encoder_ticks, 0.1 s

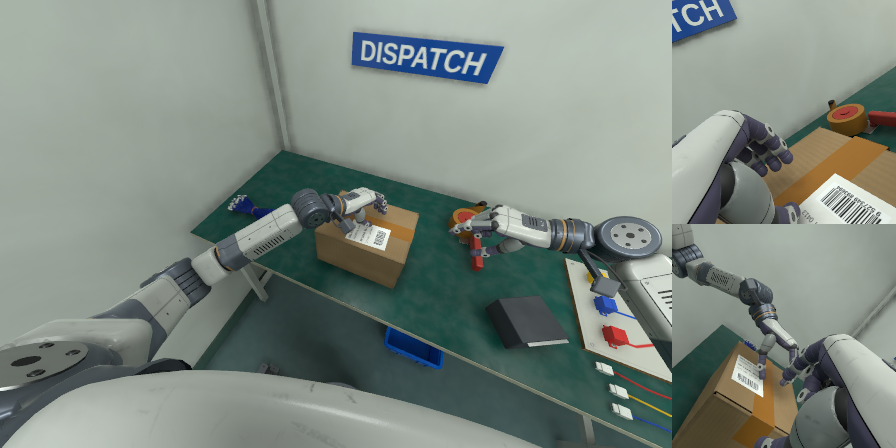R joints 14 57 -10 108 121 -63 -62, 465 -216 256, 14 56 -82, 20 79 57, 41, tips 15 8 124, 15 85 126, 6 44 74, -10 40 66, -21 39 59. L joints 36 29 -49 104 43 -39 21, 569 -20 182, 20 -50 -84, -73 50 -47, 36, tips 7 -21 124, 21 -72 125, 4 -72 125, -13 -74 121, -27 -75 109. Torso joints 757. Base. Camera 125 15 664, 63 12 -77, 19 -98 0
2212,2694,1936,3277,3425,1326,1346,41,15,8,124,15,85,126,6,44,74,-10,40,66,-21,39,59,2462,2378,1492,3237,2542,1608,2285,36,7,-21,124,21,-72,125,4,-72,125,-13,-74,121,-27,-75,109,757,0,0,2048

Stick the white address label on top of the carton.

2214,2694,1935,3275,3425,1325,1346,41,16,8,124,15,86,126,6,44,74,-10,40,66,-22,39,59,2449,2320,1486,3227,2475,1589,2313,41,13,-16,125,21,-71,125,4,-72,125,-13,-73,121,-28,-75,109,757,0,0,2048
